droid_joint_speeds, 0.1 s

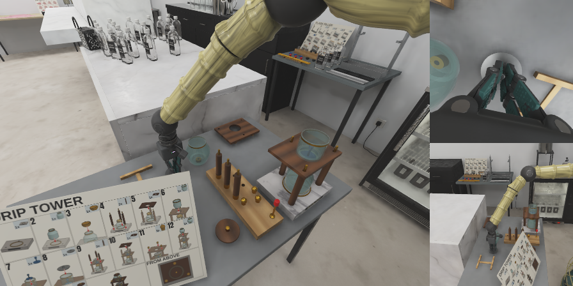R joints 94 18 22 61 -38 -40 41, 897 -317 789, 0 -1 -100, 44 90 -1, 8. Torso joints 818. Camera 480 78 1382, 39 -67 -64, -87 -50 0

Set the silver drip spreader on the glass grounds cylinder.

[0.00, 0.00, 0.00, 0.00, 0.00, 0.00, 0.00, 1.00, 0.000]
